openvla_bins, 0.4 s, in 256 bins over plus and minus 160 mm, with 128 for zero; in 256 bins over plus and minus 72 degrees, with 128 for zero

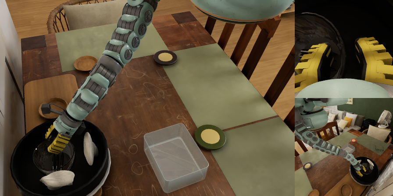R -306 146 954, -62 74 24, -39 -56 73, 34. Camera 871, 1 -70 -71

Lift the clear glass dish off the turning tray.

128 128 128 128 128 128 0
